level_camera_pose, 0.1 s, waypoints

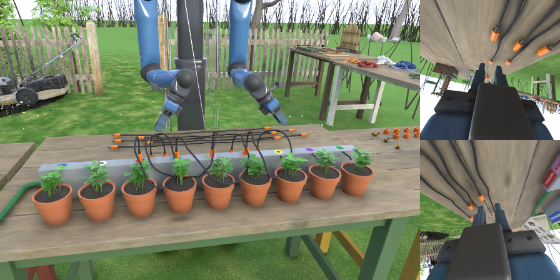R -200 431 1103, -50 86 -14, 13 -8 -99, 24. L 324 431 1201, 64 76 9, -24 8 97, 24. Base. Camera 518, 1 40 91, 100 -2 0
R450608526450586486513492401024 L581608550564576509476508597024 B500500500

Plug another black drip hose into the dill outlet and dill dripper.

R451615531443581489518499402024 L593615555573568510485501599024
